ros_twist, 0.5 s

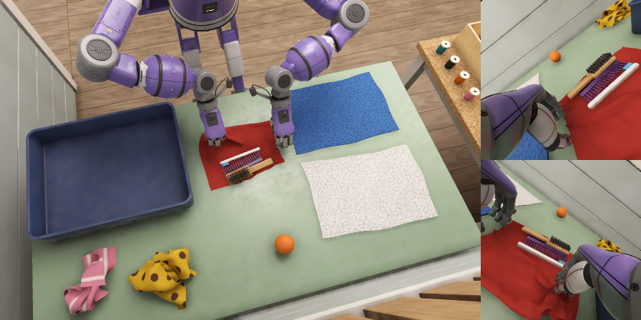R 480 -79 45, 0 1 -100, 100 -1 0, 0, tips 15 42 125, 22 50 126, 4 49 126, -13 47 121. L 521 115 35, 0 0 -100, -100 1 0, 34, tips 15 -22 124, 21 -71 126, 4 -71 125, -12 -72 121. Base. Camera 955 -135 1040, -36 10 -93, 25 97 1

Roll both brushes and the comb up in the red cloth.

right_twist: {linear: {x: -0.013, y: -0.001, z: 0.030}, angular: {x: 0.00, y: 0.00, z: 0.00}}
right_gripper: {position: 0.000}
right_thumb: {thumb_x: 0.000, thumb_y: 0.000, thumb_z: 0.000}
right_index: {index_x: 0.000, index_y: 0.000, index_z: 0.000}
right_middle: {middle_x: 0.000, middle_y: 0.000, middle_z: 0.000}
right_ring: {ring_x: 0.000, ring_y: 0.000, ring_z: 0.000}
left_twist: {linear: {x: -0.003, y: 0.004, z: 0.022}, angular: {x: 0.00, y: 0.00, z: 0.00}}
left_gripper: {position: 0.035}
left_thumb: {thumb_x: 0.000, thumb_y: 0.000, thumb_z: 0.000}
left_index: {index_x: 0.000, index_y: 0.000, index_z: 0.000}
left_middle: {middle_x: 0.000, middle_y: 0.000, middle_z: 0.000}
left_ring: {ring_x: 0.000, ring_y: 0.000, ring_z: 0.000}
cmd_vel: {linear: {x: 0.000, y: 0.000}, angular: {z: 0.000}}
